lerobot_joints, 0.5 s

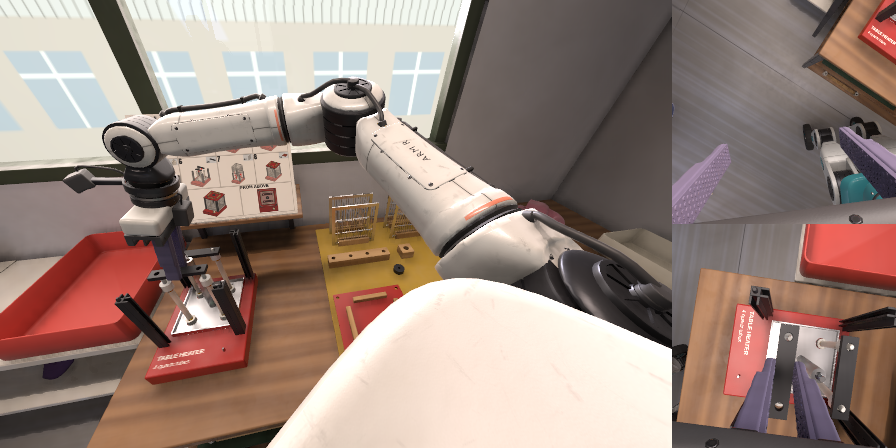R joints 109 25 -109 76 110 -72 -2, 576 -104 241, 13 16 -98, 76 -65 0, 21. L joints 155 52 -122 91 127 -112 35, 379 330 474, 0 0 -100, 0 -100 0, 128. Torso joints 387. Base. Head -51 37. Camera 125 -67 590, 50 -62 -60, -78 -63 0
{"right_j1.pos": 108.7, "right_j2.pos": 24.7, "right_j3.pos": -108.8, "right_j4.pos": 76.2, "right_j5.pos": 109.5, "right_j6.pos": -72.1, "right_j7.pos": -1.7, "right_grip.pos": 16, "left_j1.pos": 154.8, "left_j2.pos": 52.2, "left_j3.pos": -122.0, "left_j4.pos": 91.3, "left_j5.pos": 127.3, "left_j6.pos": -111.6, "left_j7.pos": 35.3, "left_grip.pos": 100, "t1.pos": 386.9, "forward.pos": 0.0, "left.pos": 0.0, "turn_left.pos": 0.0, "pan.pos": -51.0, "tilt.pos": 36.9}

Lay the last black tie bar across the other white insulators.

{"right_j1.pos": 107.4, "right_j2.pos": 25.1, "right_j3.pos": -109.1, "right_j4.pos": 76.7, "right_j5.pos": 108.5, "right_j6.pos": -70.9, "right_j7.pos": -1.6, "right_grip.pos": 0, "left_j1.pos": 154.8, "left_j2.pos": 52.2, "left_j3.pos": -122.0, "left_j4.pos": 91.3, "left_j5.pos": 127.3, "left_j6.pos": -111.6, "left_j7.pos": 35.3, "left_grip.pos": 100, "t1.pos": 386.9, "forward.pos": 0.0, "left.pos": 0.0, "turn_left.pos": 0.0, "pan.pos": -50.9, "tilt.pos": 36.9}
